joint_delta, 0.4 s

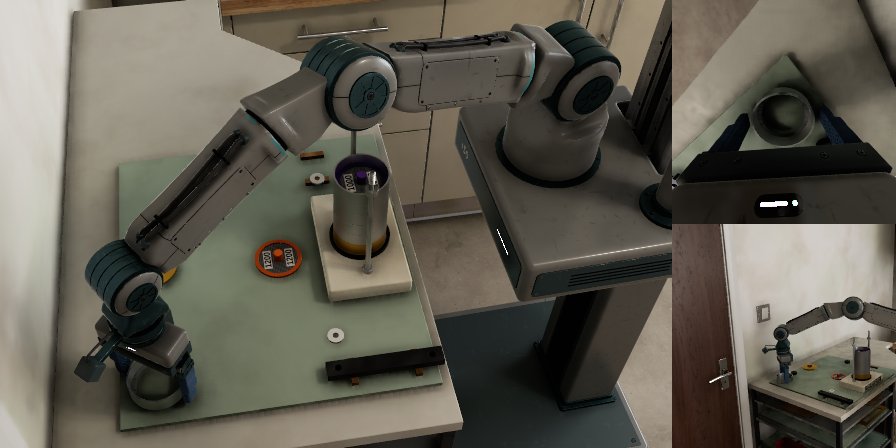R joints -14 67 19 50 -19 66 -23, 702 259 33, 0 0 -100, 80 -60 -1, 96. Torso joints 610. Base. Camera 580 893 1059, -13 -63 -76, -98 19 0

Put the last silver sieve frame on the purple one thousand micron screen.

R500501500497500502499473 B500500500
